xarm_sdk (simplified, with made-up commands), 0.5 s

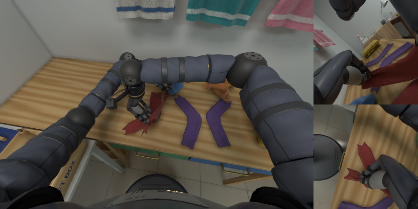R 377 45 894, -32 -54 -78, 39 67 -63, 0, tips 14 41 125, 23 50 125, 5 51 126, -13 47 122, -28 49 109. L 540 -49 896, -11 -52 -84, 35 77 -53, 0, tips 14 -41 125, 19 -53 126, 3 -48 126, -13 -47 122, -27 -49 109. Base. Head 0 54. Camera 123 0 1358, 58 0 -81, 0 -100 0
right.set_servo_cartesian([377.5, 44.6, 894.5, -141.1, -0.2, 149.8])
right.set_gripper_position(0)
right.move_thumb(14.4, 41.0, 125.3)
right.move_index(22.9, 49.5, 125.5)
right.move_middle(4.9, 50.8, 126.0)
right.move_ring(-12.7, 46.9, 122.0)
right.move_little(-27.9, 49.1, 108.9)
left.set_servo_cartesian([539.6, -48.7, 895.5, -148.1, 5.8, 159.2])
left.set_gripper_position(0)
left.move_thumb(13.8, -40.7, 124.9)
left.move_index(18.9, -53.1, 126.3)
left.move_middle(2.7, -48.3, 126.1)
left.move_ring(-12.5, -47.1, 122.0)
left.move_little(-27.2, -48.5, 109.0)
base.move(0.0, 0.0, 0.0)
head.move(0.1, 54.4)

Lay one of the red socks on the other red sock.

right.set_servo_cartesian([380.3, 45.1, 890.4, -127.7, 0.1, 149.7])
right.move_thumb(18.3, 73.1, 109.2)
right.move_index(18.5, 31.7, 117.7)
right.move_middle(4.9, 41.0, 121.0)
right.move_ring(-12.7, 47.3, 122.0)
right.move_little(-27.8, 49.0, 108.9)
left.set_servo_cartesian([538.2, -45.8, 891.7, -136.5, 7.1, 161.4])
left.move_thumb(18.7, -72.7, 109.5)
left.move_index(19.6, -33.3, 118.0)
left.move_middle(4.9, -38.2, 120.7)
left.move_ring(-12.5, -47.0, 122.0)
left.move_little(-27.3, -48.5, 109.0)
